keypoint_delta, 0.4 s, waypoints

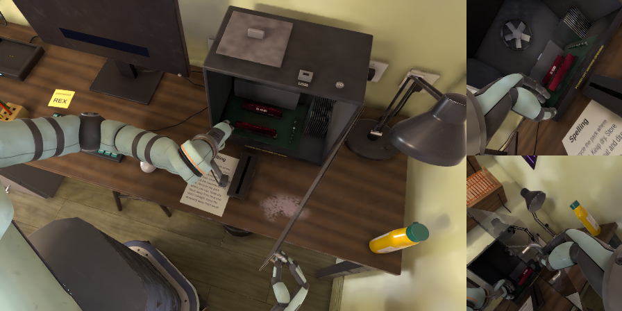R 88 614 74, -33 -4 94, 94 0 33, 0, tips 13 41 102, 18 43 106, 4 34 101. L -27 711 382, 2 95 32, -49 28 -82, 22, tips 13 -22 105, 17 -56 105, 3 -56 105. Camera 789, 0 90 43, 100 0 0

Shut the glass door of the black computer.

R498499499501500500501500499t506528481i497470481m500496498 L385494523532500500531499490t499500500i500500500m500500500
